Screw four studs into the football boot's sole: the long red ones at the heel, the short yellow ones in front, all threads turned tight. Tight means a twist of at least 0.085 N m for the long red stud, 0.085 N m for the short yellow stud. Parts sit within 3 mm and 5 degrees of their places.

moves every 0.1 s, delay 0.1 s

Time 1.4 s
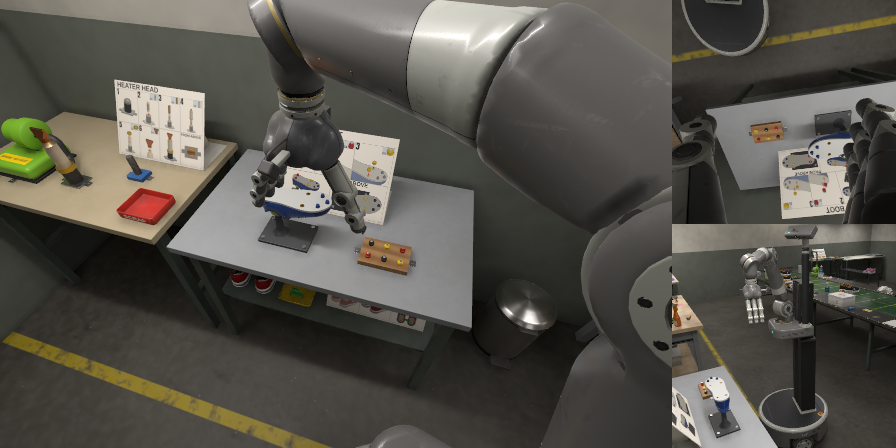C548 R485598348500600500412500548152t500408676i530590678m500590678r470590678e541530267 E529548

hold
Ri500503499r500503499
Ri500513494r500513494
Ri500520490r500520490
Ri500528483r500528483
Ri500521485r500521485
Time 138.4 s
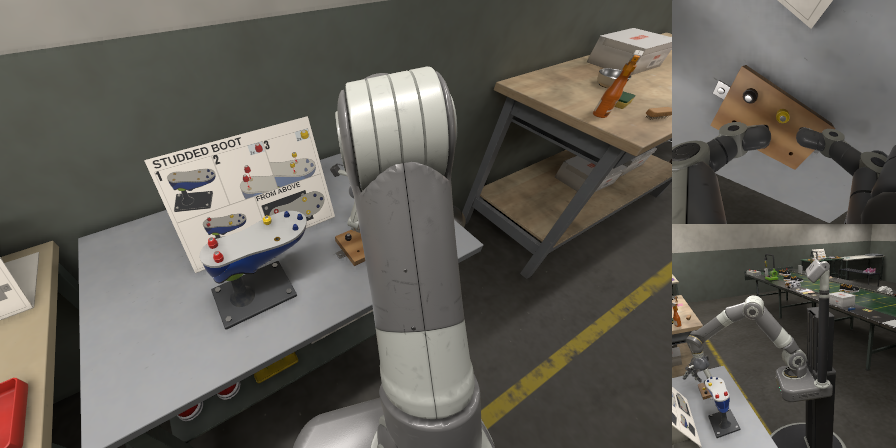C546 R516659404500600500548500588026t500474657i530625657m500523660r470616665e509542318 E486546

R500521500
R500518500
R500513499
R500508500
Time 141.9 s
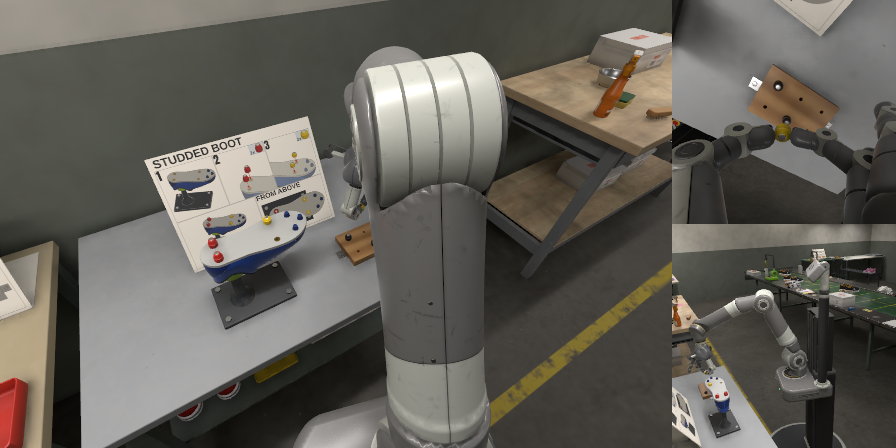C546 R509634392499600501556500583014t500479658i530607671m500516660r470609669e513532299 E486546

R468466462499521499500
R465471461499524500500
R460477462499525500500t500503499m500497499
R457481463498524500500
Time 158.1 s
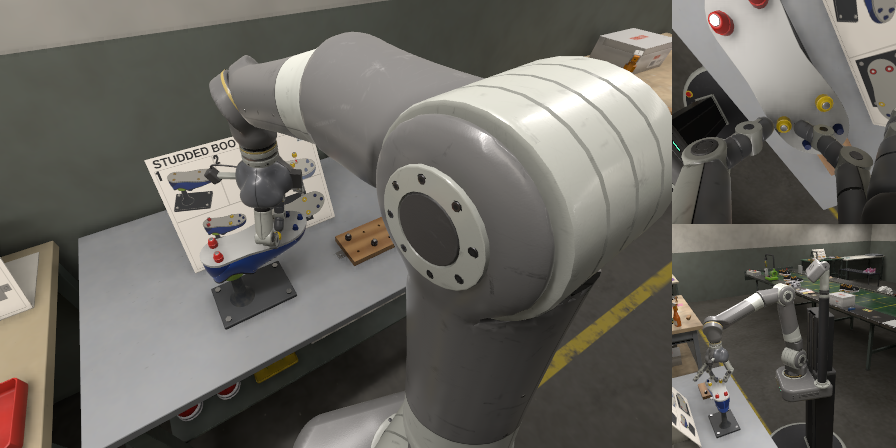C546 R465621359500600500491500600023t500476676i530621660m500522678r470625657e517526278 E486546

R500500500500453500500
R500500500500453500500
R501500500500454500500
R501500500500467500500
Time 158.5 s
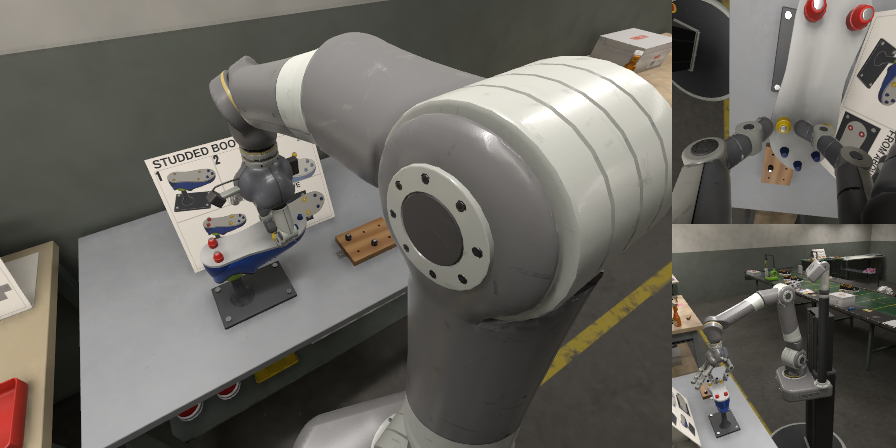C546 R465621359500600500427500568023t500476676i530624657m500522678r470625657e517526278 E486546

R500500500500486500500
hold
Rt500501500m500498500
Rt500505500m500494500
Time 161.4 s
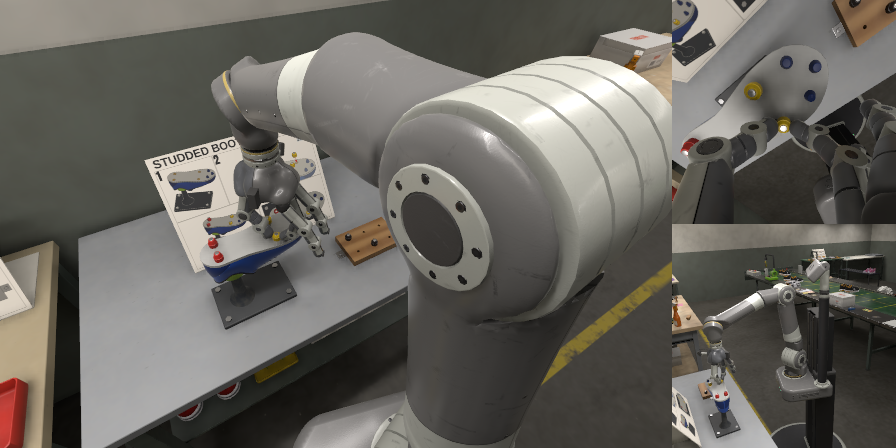C546 R465621359500600500593500464012t500481675i530594676m500516678r470595676e517526278 E486546

R500500500500546500500
R500500500500547499500
R500500500500545499500t500509496m500485494
R500499501500528500500t500503499m500494498
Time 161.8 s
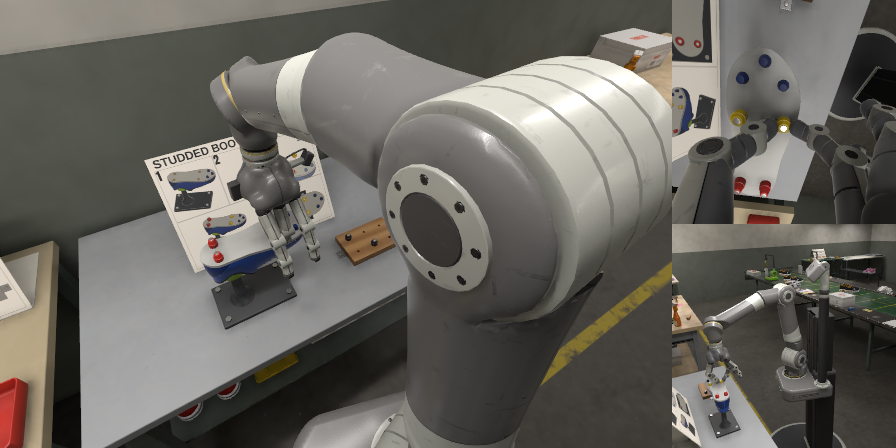C546 R465621359500600500547500412012t500481675i530594676m500516678r470595676e517526278 E486546

Rt500499500m500501500
R500499500500501500500t500498500m500502500
Rt500496500m500502500
Rt500496500m500503499
Ri500504498r500504498
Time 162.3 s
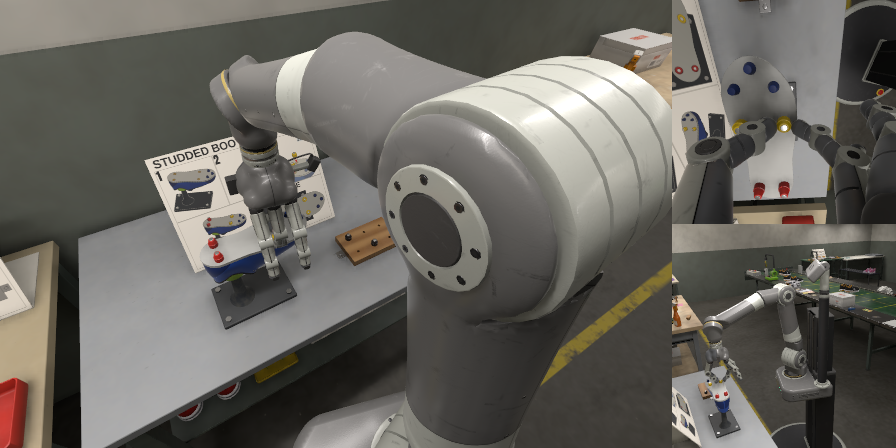C546 R465621359500600500539500408018t500478676i530594676m500519678r470595676e517526278 E486546

R500500500500498500500i500516492m500503500r500515492
R500500500500482500500t500499500i500520489r500520489
R500500500500463500500i500516490r500519488
R501500500500455500500i500515489r500514490
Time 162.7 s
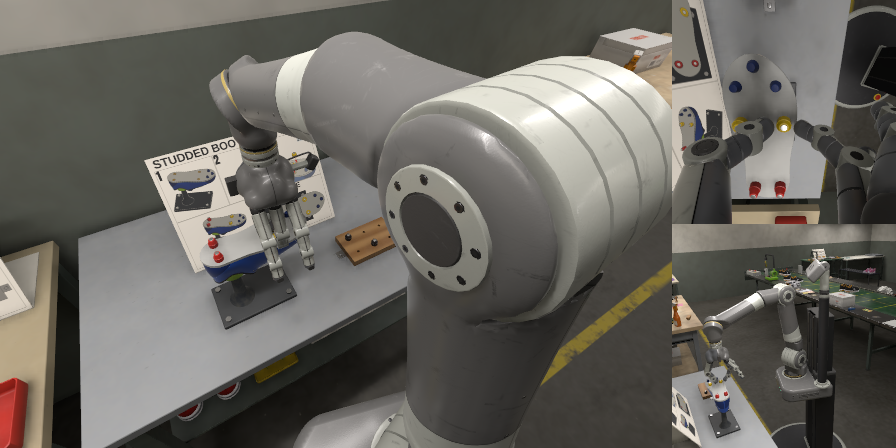C546 R465621359500600500557500418023t500476676i530610668m500522678r470612667e517526278 E486546

R501500500500453500500t500499500i500511492r500509493
R500500500500453500500i500509494r500506495
R499500500500454500500r500503497
R500500500500454500500i500501499
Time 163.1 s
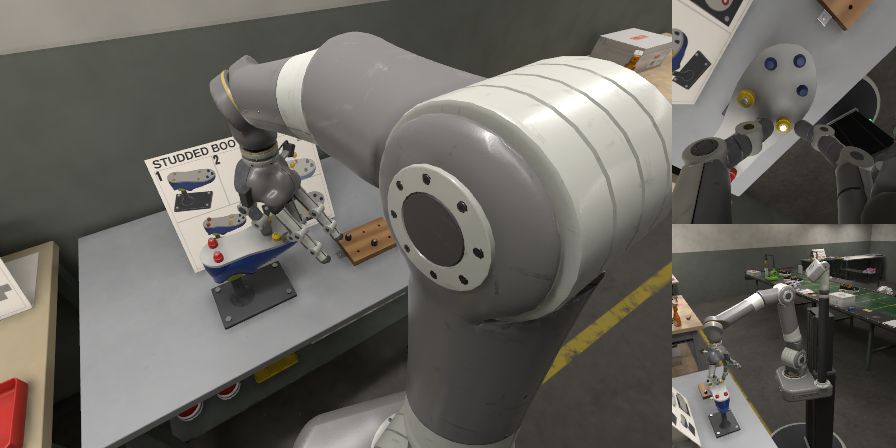C546 R465621359500600500597500477023t500475676i530624657m500522678r470623659e517526278 E486546

R500500500500453500500r500502498
R500500500500453500500i500502498r500504496
R500500500500454500500i500504496
R501500500499454500500i500504496r500504496
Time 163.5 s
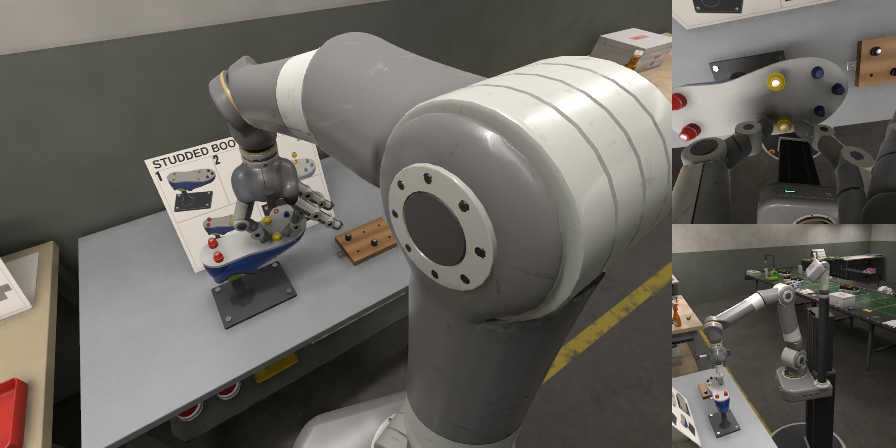C546 R465621359500600500588500547024t500475676i530622660m500522678r470622659e517526278 E486546

R500500500499454500500
R500500500500454500500i500504496r500504496
R500500500500453500500i500503497
R501500500500453500500
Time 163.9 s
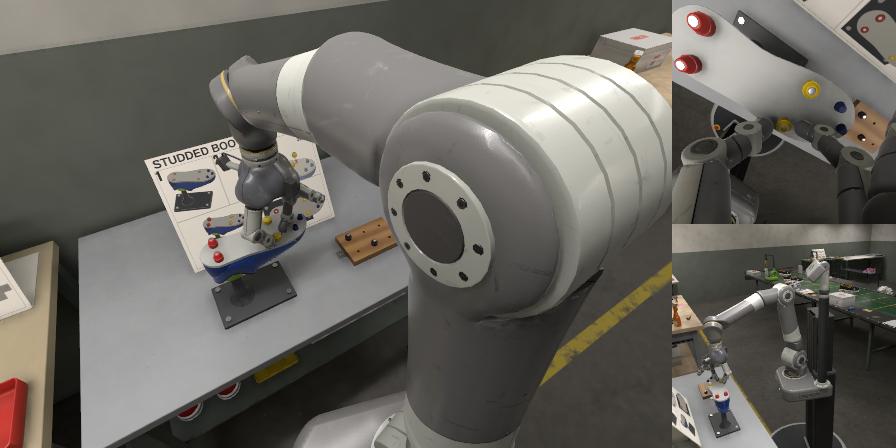C546 R465621359500600500534500594024t500475676i530622660m500522678r470622659e517526279 E486546

R500500500500454500500
R500500500500454500500
R500500500500454500500
R500500500500454500500i500503497
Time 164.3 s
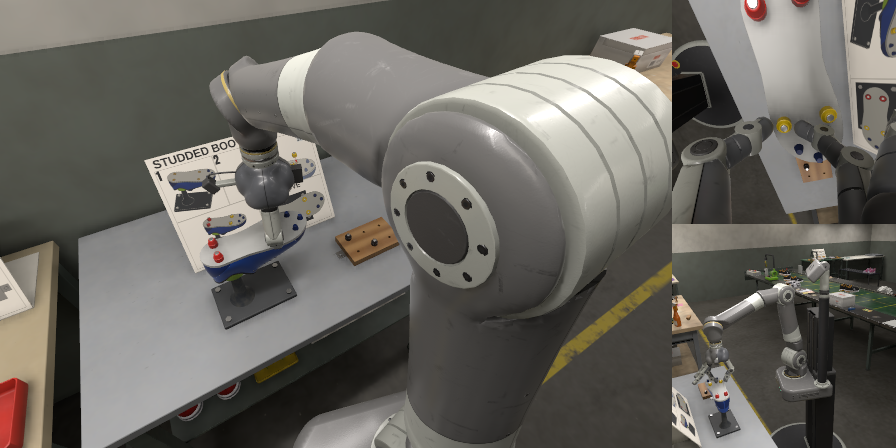C546 R465621359500600500463500593024t500475676i530621660m500522678r470622659e517526279 E486546

R500500500500453500500
R500500500500459500500
R500500500500478500500i500503497
hold
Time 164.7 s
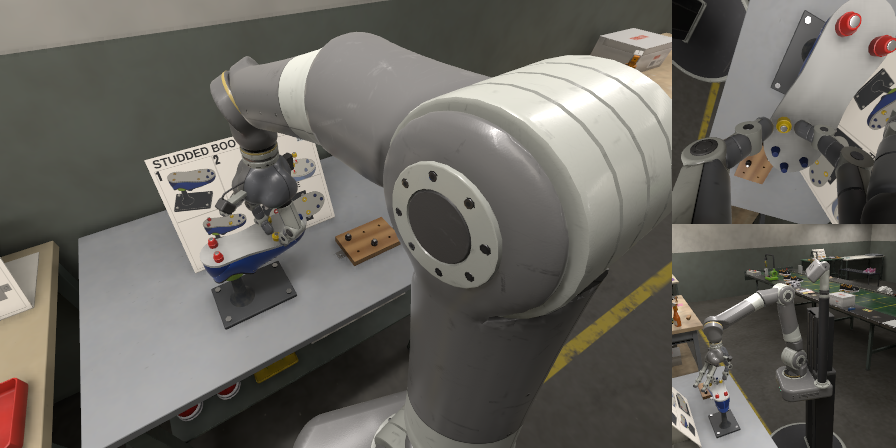C546 R465621359500600500415500553024t500475676i530620661m500522678r470622659e517526279 E486546

hold
Rt500504500i500505495m500495500r500503497
hold
Rt500504500m500495500
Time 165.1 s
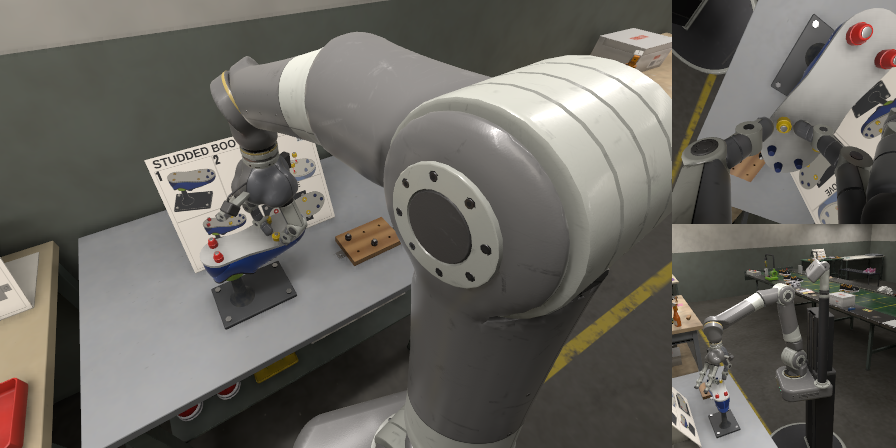C546 R465621359500600500414500551018t500477676i530619662m500519678r470621660e517526279 E486546

Rt500504500m500495500r500503497
Rt500504500m500500499
Rt500501500m500498499
Rt500504498i500504497m500490496r500502498
Rt500509496i500499500m500483493r500498501
R500500500500506500500t500511495i500495504m500480492r500495504
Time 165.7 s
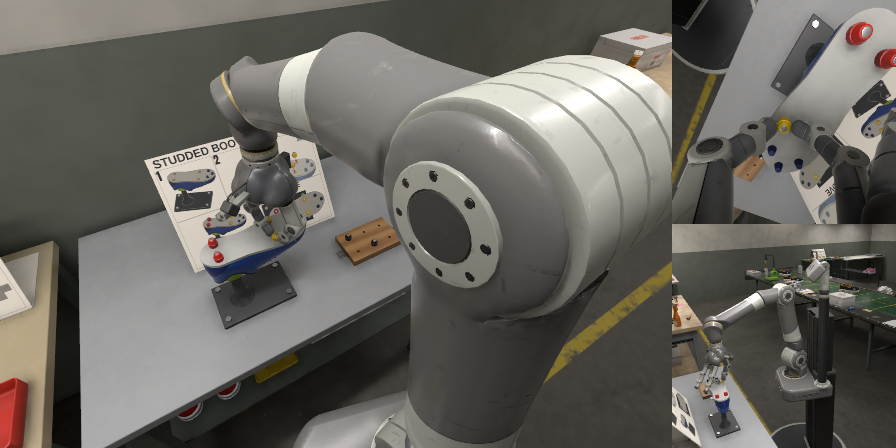C546 R465621359500600500414500552014t500480676i530620661m500517678r470620661e517526279 E486546

R501500500500524500500i500492506r500494505
R501500500500540500500i500492506r500495503
R501500500500546500500i500492505r500496502
R501500500500547500500i500492505r500497502
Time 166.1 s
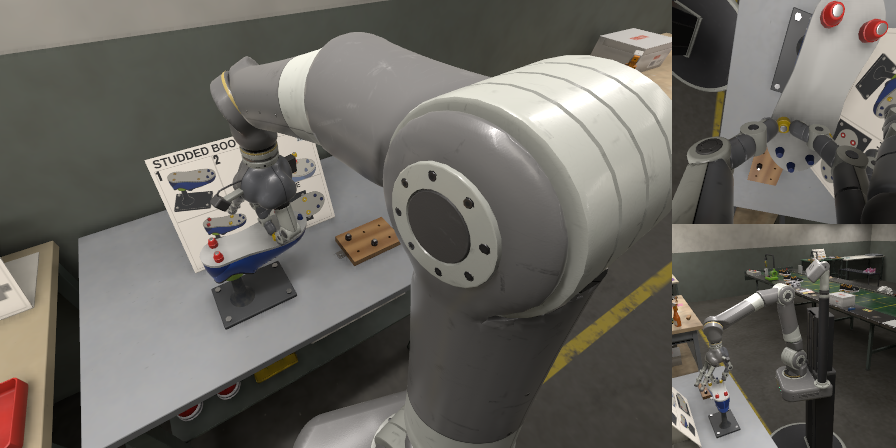C546 R465621359500600500444500583012t500481675i530612667m500516677r470610668e517526279 E486546

R500500500500547500500i500492505r500492505
R500500500500546500500i500492505
R501500500500546500500i500493504r500495503
R500500499500547500500r500497501
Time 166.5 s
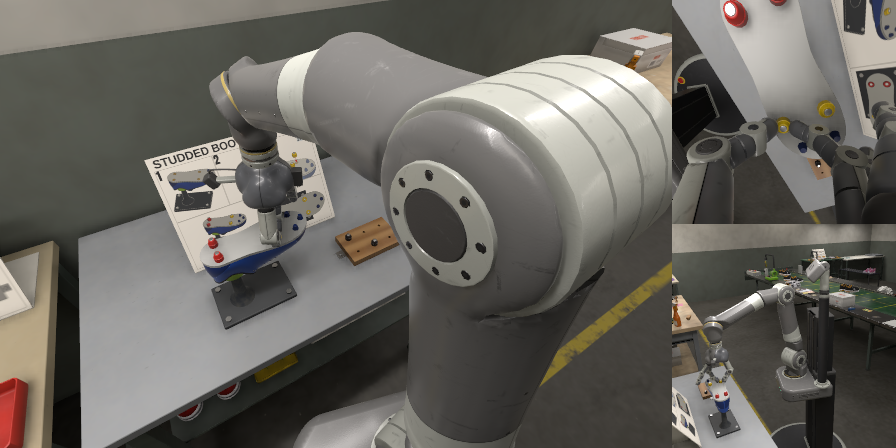C546 R465621359500600500513500599012t500481675i530602673m500516677r470603673e517527279 E486546

R500500499500547500500
R500500499500546501500i500498501r500498501
R500500500500546501500r500496502
R500500500500546500500
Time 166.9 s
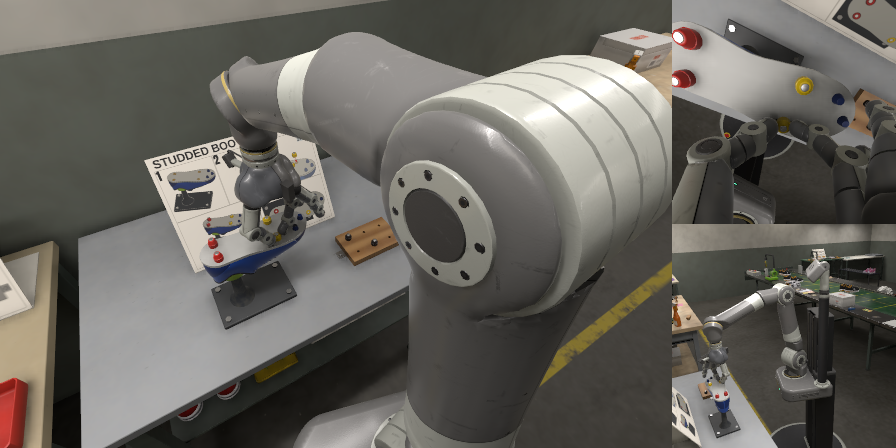C546 R465621359500600500576500565012t500481675i530599675m500516677r470601674e517526279 E486546

R500500500500547500500
R500500500500547500500
R500500500500547500500i500499500r500498501
R499500500500546500500
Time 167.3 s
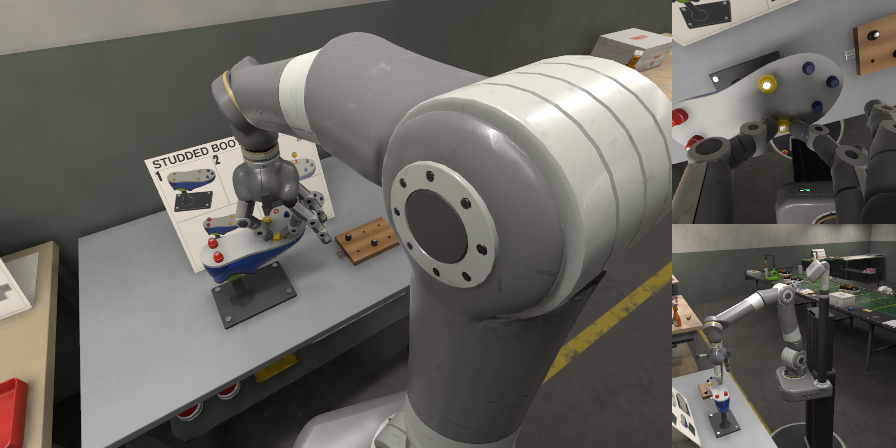C546 R465621359500600500600500498012t500481675i530598675m500516677r470597675e517526279 E486546

R499500500500546500500
R500500500500547500500i500497501
R500500500500546500500
R500500500500546500500
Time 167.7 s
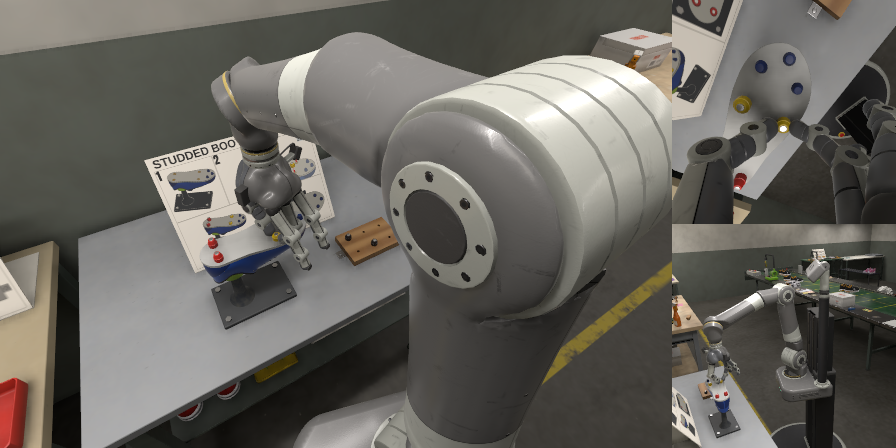C546 R465621359500600500573500432012t500481675i530596676m500516677r470596676e517526278 E486546

R500499501500536500500t500505498i500501500m500491497
R500499501500517500500t500501500m500499500
R500499501t500498500m500501500
R500499500t500497500m500502499
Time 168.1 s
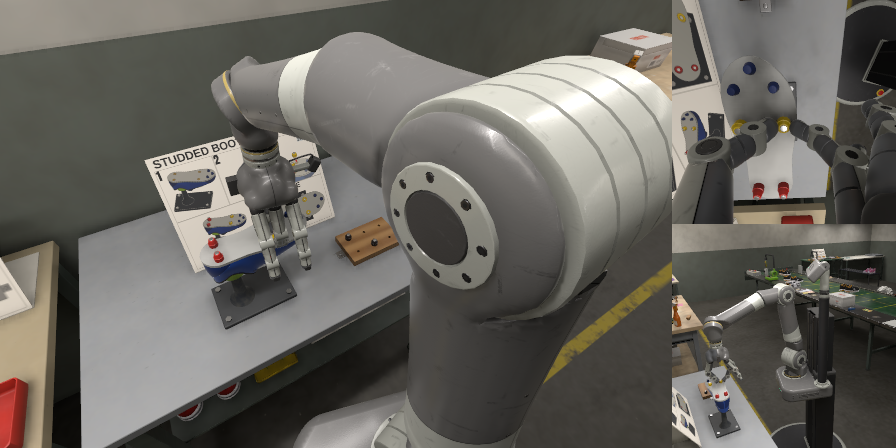C546 R465621359500600500539500408013t500481675i530596676m500518678r470596676e517526279 E486546

Rt500496500m500502499
Rt500498500
Rt500498500i500507496m500503500r500507496
R500500500500489500500i500516491r500516491
